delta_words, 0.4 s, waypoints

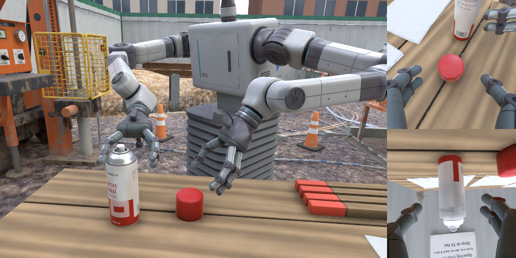R -148 252 557, 3 42 -91, 100 0 3, 100, tips 0 -59 145, 12 58 147, -12 57 147. L 36 277 535, -59 76 -26, -40 0 92, 99, tips 0 59 145, 12 -58 147, -12 -57 147. Camera 371, 1 30 95, 100 -2 0

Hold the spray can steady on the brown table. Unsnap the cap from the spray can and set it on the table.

R left 1 up 28 away 30 tipaway 0 open 1t500500500i500501500m500500500 L right 20 up 39 away 9 tipaway 0 open 1t500501500i500500500m500500500
